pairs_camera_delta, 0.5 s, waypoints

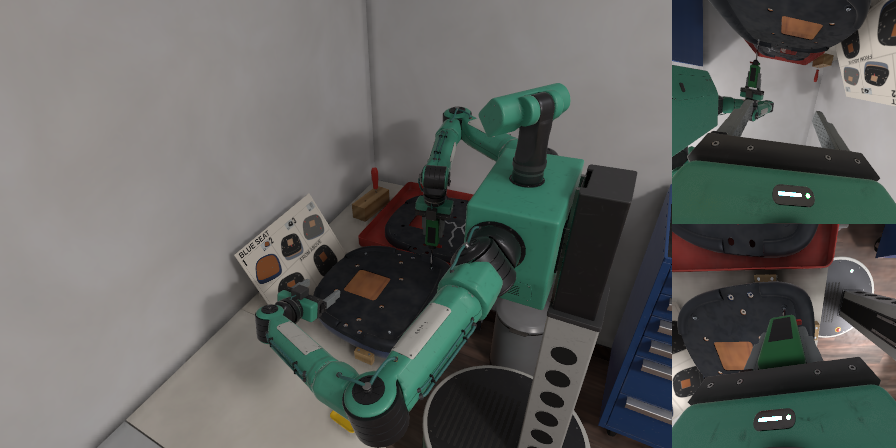R 322 26 1508, 9 81 58, 92 16 -37, 42. L -41 178 1240, 54 -28 79, -84 -24 49, 90. Base. Camera 1877, -10 -82 -56

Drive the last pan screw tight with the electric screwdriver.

R: position x=+0 y=+6 z=+5 rotation rx=-0.1 ry=-0.1 rz=+0.2 grip=-10 | L: position x=+0 y=+0 z=+0 | base forward=+0 left=+0 turn_left=+0.0
